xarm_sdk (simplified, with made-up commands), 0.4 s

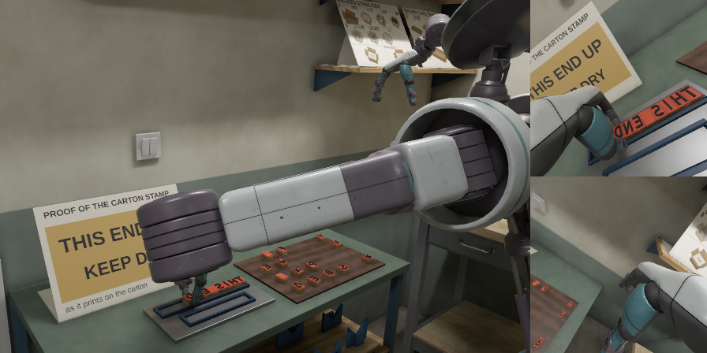R 561 -387 1368, 0 0 -100, 100 0 0, 119, tips 21 -14 152, 30 130 154, 6 130 155. L 632 377 860, 0 0 -100, -100 -1 0, 15, tips 21 -35 153, 23 -85 154, 9 -55 80. Base. Camera -314 978 1500, 72 -65 -26, -66 -75 4
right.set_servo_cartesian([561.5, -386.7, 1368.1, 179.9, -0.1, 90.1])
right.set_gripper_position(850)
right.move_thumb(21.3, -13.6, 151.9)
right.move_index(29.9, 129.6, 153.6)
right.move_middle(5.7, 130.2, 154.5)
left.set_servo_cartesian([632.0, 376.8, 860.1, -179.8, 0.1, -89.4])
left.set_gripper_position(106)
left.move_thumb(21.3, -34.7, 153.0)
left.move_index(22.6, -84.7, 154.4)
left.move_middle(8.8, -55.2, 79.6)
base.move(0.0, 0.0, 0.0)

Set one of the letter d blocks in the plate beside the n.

right.set_servo_cartesian([561.4, -386.7, 1368.3, 179.9, -0.1, 90.1])
left.set_servo_cartesian([631.2, 376.0, 859.5, -180.0, 0.0, -89.4])
left.set_gripper_position(129)
left.move_thumb(21.2, -32.9, 153.1)
left.move_index(22.4, -87.0, 154.5)
left.move_middle(8.8, -55.3, 79.5)
base.move(-0.1, -0.2, 0.0)
